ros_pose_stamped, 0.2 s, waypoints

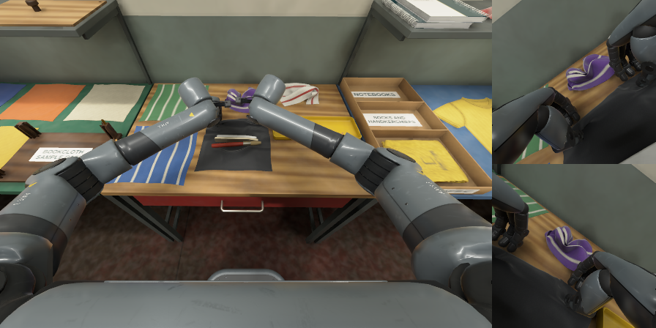R 705 -38 796, 1 7 -100, 100 0 1, 16, tips 17 31 123, 25 63 125, 6 64 124, -14 61 121. L 689 113 797, 1 -7 -100, -100 0 -1, 17, tips 17 -31 123, 25 -64 124, 6 -65 124, -14 -62 121. Base. Head 0 55. Camera 122 0 1305, 57 0 -82, 0 -100 0
right_pose: {position: {x: 0.7049, y: -0.0384, z: 0.7961}, orientation: {x: -0.705, y: -0.708, z: -0.028, w: 0.023}}
right_gripper: {position: 0.0158}
right_thumb: {thumb_x: 0.0169, thumb_y: 0.0311, thumb_z: 0.1227}
right_index: {index_x: 0.0249, index_y: 0.0627, index_z: 0.1246}
right_middle: {middle_x: 0.0056, middle_y: 0.0641, middle_z: 0.1240}
right_ring: {ring_x: -0.0139, ring_y: 0.0613, ring_z: 0.1211}
left_pose: {position: {x: 0.6895, y: 0.1132, z: 0.7966}, orientation: {x: 0.705, y: -0.708, z: 0.029, w: 0.021}}
left_gripper: {position: 0.0171}
left_thumb: {thumb_x: 0.0169, thumb_y: -0.0309, thumb_z: 0.1231}
left_index: {index_x: 0.0251, index_y: -0.0643, index_z: 0.1244}
left_middle: {middle_x: 0.0056, middle_y: -0.0647, middle_z: 0.1244}
left_ring: {ring_x: -0.0139, ring_y: -0.0623, ring_z: 0.1212}
base: {forward: 0.0000, left: 0.0000, turn_left: 0.000}
head: {pan: -0.001, tilt: 0.959}

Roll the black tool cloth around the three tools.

right_pose: {position: {x: 0.7032, y: -0.0390, z: 0.7935}, orientation: {x: -0.706, y: -0.707, z: -0.027, w: 0.026}}
right_gripper: {position: 0.0000}
right_thumb: {thumb_x: 0.0180, thumb_y: 0.0440, thumb_z: 0.1192}
right_index: {index_x: 0.0244, index_y: 0.0555, index_z: 0.1220}
right_middle: {middle_x: 0.0056, middle_y: 0.0606, middle_z: 0.1230}
right_ring: {ring_x: -0.0132, ring_y: 0.0591, ring_z: 0.1209}
left_pose: {position: {x: 0.6888, y: 0.1133, z: 0.7945}, orientation: {x: 0.706, y: -0.708, z: 0.028, w: 0.023}}
left_gripper: {position: 0.0002}
left_thumb: {thumb_x: 0.0180, thumb_y: -0.0442, thumb_z: 0.1196}
left_index: {index_x: 0.0246, index_y: -0.0575, index_z: 0.1228}
left_middle: {middle_x: 0.0056, middle_y: -0.0600, middle_z: 0.1233}
left_ring: {ring_x: -0.0140, ring_y: -0.0594, ring_z: 0.1211}
base: {forward: -0.0002, left: 0.0000, turn_left: 0.000}
